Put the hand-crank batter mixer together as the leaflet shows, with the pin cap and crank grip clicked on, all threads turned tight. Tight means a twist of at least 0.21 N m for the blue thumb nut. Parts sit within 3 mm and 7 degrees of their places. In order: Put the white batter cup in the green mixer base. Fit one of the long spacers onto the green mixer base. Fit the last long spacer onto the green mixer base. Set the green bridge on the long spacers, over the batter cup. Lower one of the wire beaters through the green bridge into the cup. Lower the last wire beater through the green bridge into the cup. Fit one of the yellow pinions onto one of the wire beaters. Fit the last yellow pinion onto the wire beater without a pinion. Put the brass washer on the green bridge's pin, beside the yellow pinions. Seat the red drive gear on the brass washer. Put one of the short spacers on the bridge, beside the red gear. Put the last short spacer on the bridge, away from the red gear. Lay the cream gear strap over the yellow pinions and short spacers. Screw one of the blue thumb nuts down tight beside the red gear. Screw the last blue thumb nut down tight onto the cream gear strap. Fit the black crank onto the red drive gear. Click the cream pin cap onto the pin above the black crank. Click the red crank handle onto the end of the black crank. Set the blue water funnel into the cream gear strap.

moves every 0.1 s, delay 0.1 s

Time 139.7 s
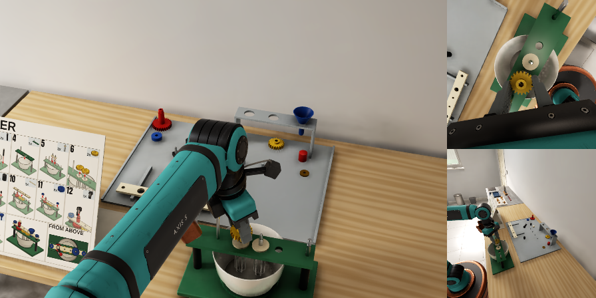C539 R511704432519598509543500410037

R500506499
R499506499
R499506499
R500506499
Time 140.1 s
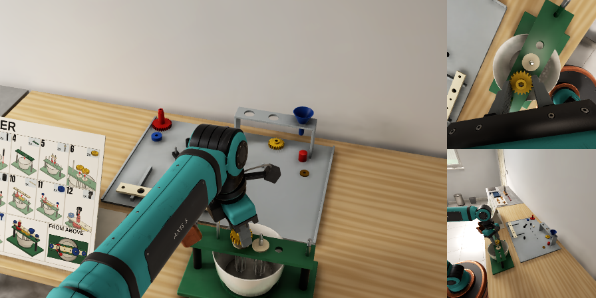C539 R511706432519598509543500410037

R500504499
hold
hold
hold
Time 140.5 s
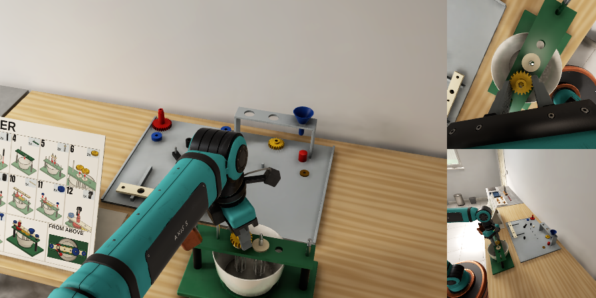C539 R511708432519598509543500410037

R500501499
R500502499
hold
hold
hold
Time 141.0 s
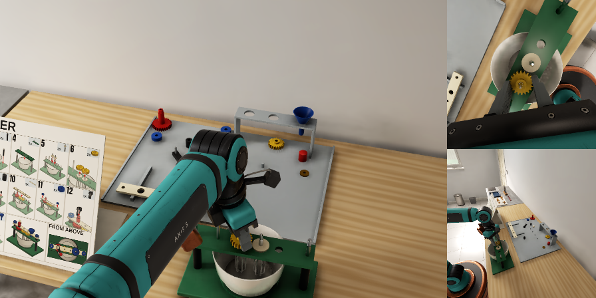C539 R511709432519598509543500410037

R499499499500500500513
hold
hold
hold
